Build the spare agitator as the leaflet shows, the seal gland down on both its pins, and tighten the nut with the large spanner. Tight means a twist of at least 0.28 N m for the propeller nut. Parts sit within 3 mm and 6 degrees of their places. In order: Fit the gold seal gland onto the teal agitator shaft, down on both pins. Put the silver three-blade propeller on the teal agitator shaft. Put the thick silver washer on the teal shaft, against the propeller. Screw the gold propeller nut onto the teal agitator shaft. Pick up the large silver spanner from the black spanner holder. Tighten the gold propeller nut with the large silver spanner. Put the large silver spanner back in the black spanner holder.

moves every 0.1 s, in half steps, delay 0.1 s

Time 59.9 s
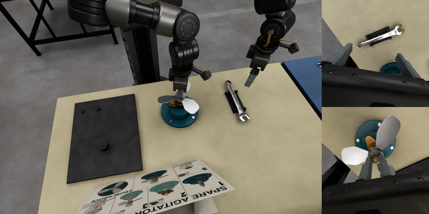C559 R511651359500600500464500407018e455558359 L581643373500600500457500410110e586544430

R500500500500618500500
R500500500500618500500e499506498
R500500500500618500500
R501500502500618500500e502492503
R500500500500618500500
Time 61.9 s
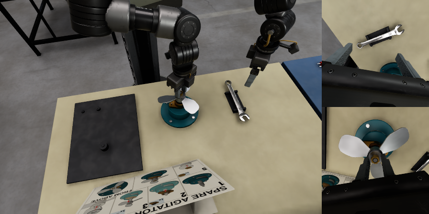C559 R511652359500600500570500571028e454562357 L581643373500600500457500410110e586544430

R500500500500456500500
R500498500500414500500e506478508
R500498500500388500500
R498500501500382500500
R499500503500382500500e506470513
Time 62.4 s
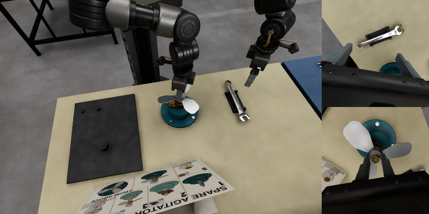C559 R511652358500600500520500598028e455559358 L581643373500600500457500410110e586544430

R499500503500382500500
R500498500500382500500
R500500500500382500500
R500500500500382500500e511472516
R500500500500382500500
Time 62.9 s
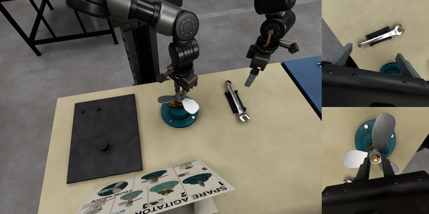C559 R511652359500600500421500562028e457551362 L581643373500600500457500410110e586544430

R500498500500380500500e504484509
R500498500500382500500
R500498500500382500500e497500499
R500500500500382500500
R498502501500380500500e498502497
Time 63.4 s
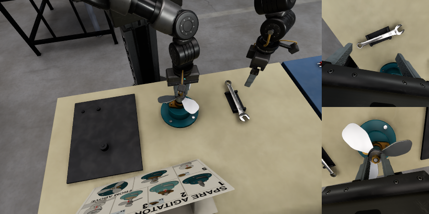C559 R511652359500600500406500467028e458549364 L581643373500600500457500410110e586544430

R500500500500380500500e498502497
R500500500500382500500
R500500500500382500500e497500499
R500498500500382500500
R498500501500382500500e495504496
